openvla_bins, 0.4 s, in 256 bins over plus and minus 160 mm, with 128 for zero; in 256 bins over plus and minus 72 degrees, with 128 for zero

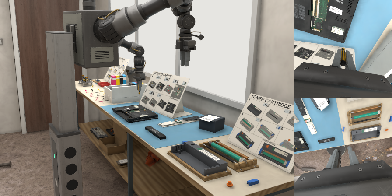R 194 -176 1616, 0 97 24, 48 21 -85, 30. L -59 -71 2373, 0 97 24, -51 -21 84, 14. Base. Camera 1457, 0 -97 -24

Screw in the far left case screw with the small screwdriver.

128 128 128 128 128 128 69 128 128 127 128 202 146 0 128 128 128
